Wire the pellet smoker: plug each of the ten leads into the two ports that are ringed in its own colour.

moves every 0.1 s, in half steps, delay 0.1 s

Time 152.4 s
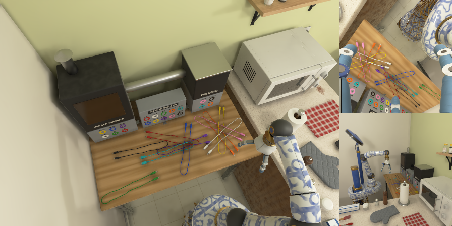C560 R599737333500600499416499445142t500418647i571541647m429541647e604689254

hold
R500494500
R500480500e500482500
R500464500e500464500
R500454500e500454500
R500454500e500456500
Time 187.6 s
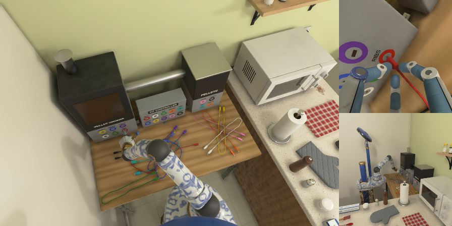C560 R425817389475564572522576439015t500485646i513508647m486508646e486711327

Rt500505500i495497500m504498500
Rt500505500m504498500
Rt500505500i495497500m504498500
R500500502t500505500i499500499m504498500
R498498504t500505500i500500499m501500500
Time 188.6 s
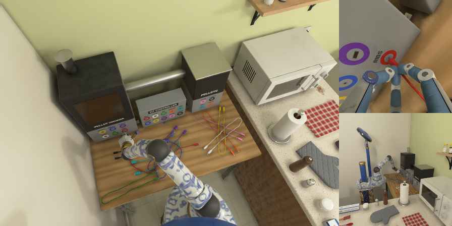C560 R424817390475565572522576439000t500498646i509507647m492505647e485712327

R497496516t500502499
R497496518
R497496520i492493496
R497498520
Rt500501499
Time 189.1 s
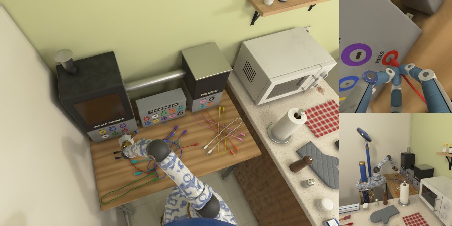C560 R424816391475565571522576439000t500500644i509509647m492507647e486712327

hold
hold
hold
R500498504m507494496
R502498498t500496501i495495497m503496498
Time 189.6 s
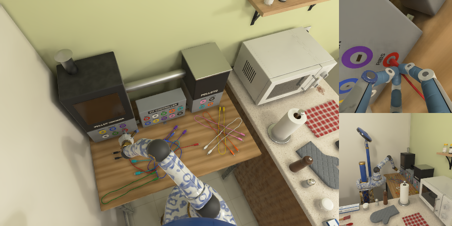C560 R424816392475565572522576439000t500499644i510508647m493506647e486712327

R502498496t500488502i502500499m495501499
R502496496t500483502i507503499m490504500
R505486490t500486501i508504500m490505500
R511474481m493504501
R526462472500510500500
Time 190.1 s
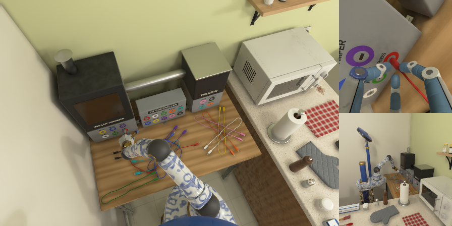C560 R425814390475564572522576439020t500482646i515509646m484509646e486710326

R540456469500520500500
R554462471500530500500
R568474478500536500500
R575486487500538500500
R579494493500540498500
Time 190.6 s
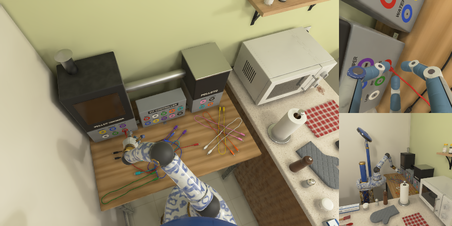C560 R439805383491564576507577436024t500480646i517510647m482510647e490701320

R580502495500540498500
R580506497500540498500
R580508501500540498500
R582512501498540500500
R582516503498540500500
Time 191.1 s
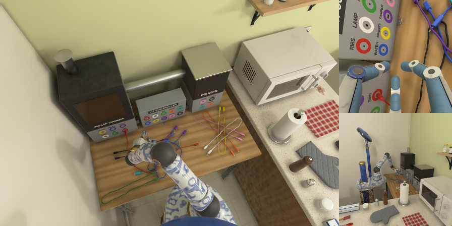C560 R461806382518564575485577438024t500480646i517510647m482510647e492699319

R582516505500540498500
R578520507500540498500
R574524509500538500500
R565528512500534500500
R555532514500530498500
